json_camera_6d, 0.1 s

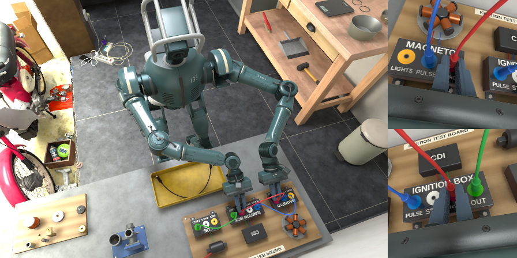R 198 329 972, 22 97 14, -96 24 -16, 11. L 352 289 1000, 22 97 13, -96 24 -15, 11. Base. Camera 1050, 1 -52 -86
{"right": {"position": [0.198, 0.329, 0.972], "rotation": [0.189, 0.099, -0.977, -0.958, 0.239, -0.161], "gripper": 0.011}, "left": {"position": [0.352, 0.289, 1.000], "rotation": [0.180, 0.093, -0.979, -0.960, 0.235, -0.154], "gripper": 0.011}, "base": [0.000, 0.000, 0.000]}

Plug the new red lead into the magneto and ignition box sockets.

{"right": {"position": [0.199, 0.329, 0.972], "rotation": [0.196, 0.107, -0.975, -0.958, 0.234, -0.167], "gripper": 0.000}, "left": {"position": [0.352, 0.290, 1.001], "rotation": [0.180, 0.102, -0.978, -0.960, 0.236, -0.152], "gripper": 0.000}, "base": [0.000, 0.000, 0.000]}
